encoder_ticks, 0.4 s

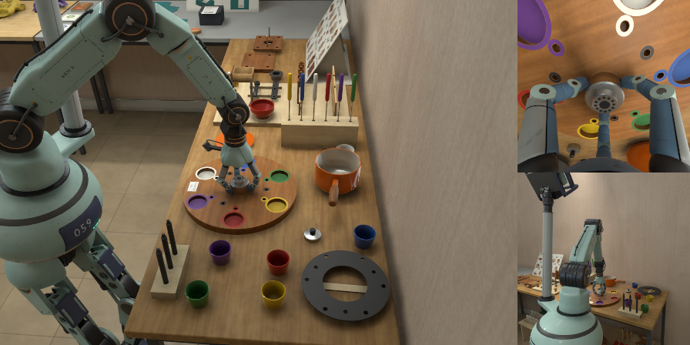R joints -37 42 103 -8 30 -19, 388 304 40, 1 0 -100, 46 89 1, 56, tips 0 -35 146, 32 19 146, -31 18 146. Torso joints 298. Base. Camera 868 -600 882, -33 71 -62, 92 40 -3
1631,2528,3220,1959,2384,1827,56,0,-35,146,32,19,146,-31,18,146,298,0,0,2048

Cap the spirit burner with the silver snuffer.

1631,2525,3220,1959,2386,1827,67,0,-41,146,37,21,146,-36,21,146,298,0,0,2048
